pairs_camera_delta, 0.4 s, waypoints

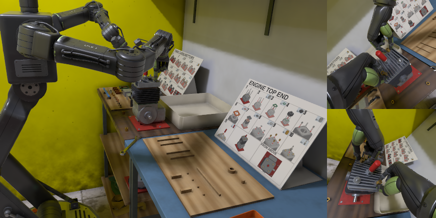R -37 -147 1296, -10 91 41, -1 -42 91, 4, tips 15 33 125, 15 61 126, 7 43 74, -10 40 66, -22 39 59. L -129 -164 1335, 3 95 31, -99 7 -12, 5, tips 15 -33 125, 16 -62 126, 6 -43 74, -10 -40 66, -21 -39 60. Base. Camera 559, 4 -94 -35

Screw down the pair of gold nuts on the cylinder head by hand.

R: position x=+0 y=+0 z=+0 rotation rx=-0.7 ry=+7.2 rz=+2.4 grip=-4 thumb thumb_x=+1 thumb_y=+10 thumb_z=-3 index index_x=+2 index_y=-10 index_z=-3 middle middle_x=+0 middle_y=+0 middle_z=-2 ring ring_x=+0 ring_y=+0 ring_z=-2 little little_x=+0 little_y=+0 little_z=-1 | L: position x=+0 y=+0 z=+0 rotation rx=-0.2 ry=+6.2 rz=+1.6 grip=-5 thumb thumb_x=+0 thumb_y=-8 thumb_z=-2 index index_x=+1 index_y=+7 index_z=-2 middle middle_x=+0 middle_y=-1 middle_z=-1 ring ring_x=+0 ring_y=+0 ring_z=-1 little little_x=+0 little_y=+0 little_z=+0 | base forward=+0 left=+0 turn_left=+0.0
